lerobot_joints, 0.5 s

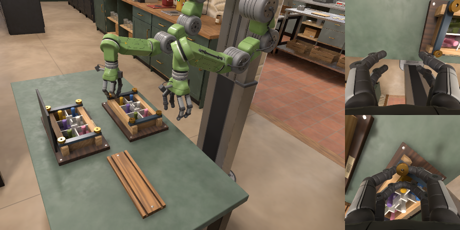R joints -4 5 45 51 135 127 -78, 556 -166 88, 0 0 -100, -80 -60 0, 18, tips 18 -17 146, 18 18 146, -18 5 142, -18 -5 142. L joints 0 -34 84 61 122 146 -147, 440 199 167, 0 0 -100, 3 -100 0, 69, tips 18 43 147, 18 -43 146, -18 -42 146, -18 42 147. Torso joints 832. Base. Camera 964 850 697, -51 -66 -55, -82 57 9
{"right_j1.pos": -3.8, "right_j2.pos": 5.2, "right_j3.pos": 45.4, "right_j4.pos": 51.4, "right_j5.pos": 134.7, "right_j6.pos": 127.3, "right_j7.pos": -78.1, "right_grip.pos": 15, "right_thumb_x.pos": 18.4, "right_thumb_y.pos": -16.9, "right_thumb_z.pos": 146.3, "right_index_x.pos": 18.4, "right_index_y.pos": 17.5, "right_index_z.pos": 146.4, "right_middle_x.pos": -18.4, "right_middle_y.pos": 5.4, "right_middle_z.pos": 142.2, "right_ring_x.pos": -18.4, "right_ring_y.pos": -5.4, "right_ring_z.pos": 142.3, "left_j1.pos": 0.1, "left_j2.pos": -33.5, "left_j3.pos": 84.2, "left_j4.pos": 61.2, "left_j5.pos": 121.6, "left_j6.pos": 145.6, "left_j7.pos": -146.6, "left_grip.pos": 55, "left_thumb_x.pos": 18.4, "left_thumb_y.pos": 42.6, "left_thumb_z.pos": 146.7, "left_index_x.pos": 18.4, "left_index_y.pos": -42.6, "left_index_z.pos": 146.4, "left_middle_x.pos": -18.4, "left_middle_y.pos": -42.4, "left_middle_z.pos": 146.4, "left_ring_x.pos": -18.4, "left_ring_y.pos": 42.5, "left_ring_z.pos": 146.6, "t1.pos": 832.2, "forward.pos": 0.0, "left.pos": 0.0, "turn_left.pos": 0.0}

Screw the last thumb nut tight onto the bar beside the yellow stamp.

{"right_j1.pos": -3.7, "right_j2.pos": 14.0, "right_j3.pos": 33.1, "right_j4.pos": 55.8, "right_j5.pos": 133.5, "right_j6.pos": 129.2, "right_j7.pos": -11.0, "right_grip.pos": 3, "right_thumb_x.pos": 18.4, "right_thumb_y.pos": -2.1, "right_thumb_z.pos": 140.4, "right_index_x.pos": 18.4, "right_index_y.pos": -3.4, "right_index_z.pos": 137.4, "right_middle_x.pos": -18.4, "right_middle_y.pos": -3.4, "right_middle_z.pos": 138.4, "right_ring_x.pos": -18.4, "right_ring_y.pos": 3.4, "right_ring_z.pos": 138.6, "left_j1.pos": 0.1, "left_j2.pos": -33.6, "left_j3.pos": 84.3, "left_j4.pos": 61.2, "left_j5.pos": 121.6, "left_j6.pos": 145.6, "left_j7.pos": -146.6, "left_grip.pos": 55, "left_thumb_x.pos": 18.4, "left_thumb_y.pos": 42.7, "left_thumb_z.pos": 146.7, "left_index_x.pos": 18.4, "left_index_y.pos": -43.0, "left_index_z.pos": 146.5, "left_middle_x.pos": -18.4, "left_middle_y.pos": -42.7, "left_middle_z.pos": 146.4, "left_ring_x.pos": -18.4, "left_ring_y.pos": 42.8, "left_ring_z.pos": 146.6, "t1.pos": 832.2, "forward.pos": -0.1, "left.pos": 0.0, "turn_left.pos": 0.0}
